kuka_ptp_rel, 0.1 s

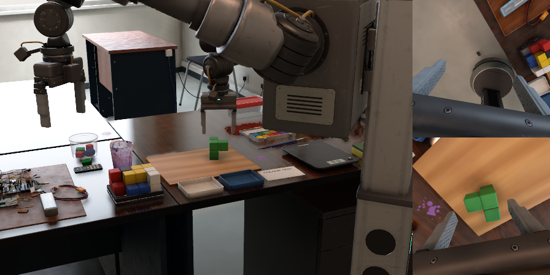R joints 99 45 -124 117 -63 -6 43, 439 -324 106, 0 0 -100, 91 42 0, 83. L joints 121 29 -123 94 -71 25 152, 560 272 303, 0 0 -100, 0 -100 0, 110. Torso joints 738. Base. Camera -187 1159 621, 39 -86 -32, -91 -41 -1

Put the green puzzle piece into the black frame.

R: PTP_REL {A1 -1.15, A2 -0.14, A3 -0.11, A4 -0.74, A5 0.65, A6 -0.75, A7 -0.60}
